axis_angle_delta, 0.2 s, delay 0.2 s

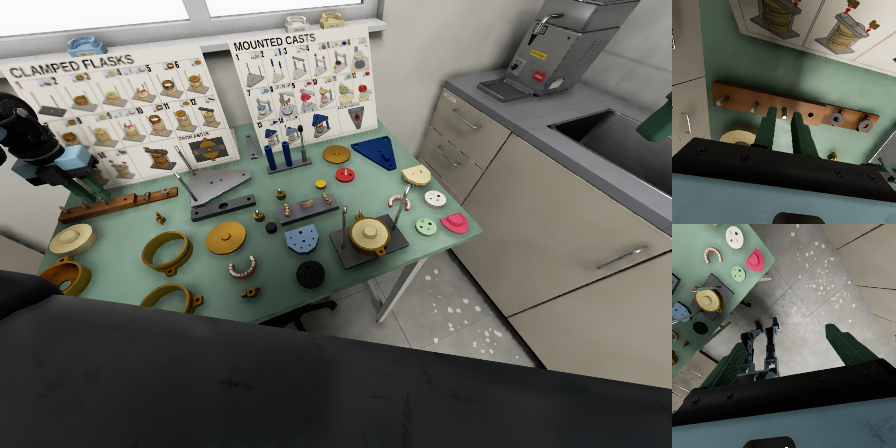R 395 -308 1233, 0 0 -100, 0 -100 0, 110. L 468 659 928, 0 0 -100, 50 -87 0, 22. Base. Head 8 54. Camera 168 10 1341, 58 8 -81, 14 -99 0

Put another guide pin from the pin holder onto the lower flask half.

right position: 0.0 0.0 0.0
left position: 0.0 0.0 -1.0; rotation: 0.42 -0.89 -0.19 0.1
base: 0.0 0.0 0.0
head: -0.2 0.0
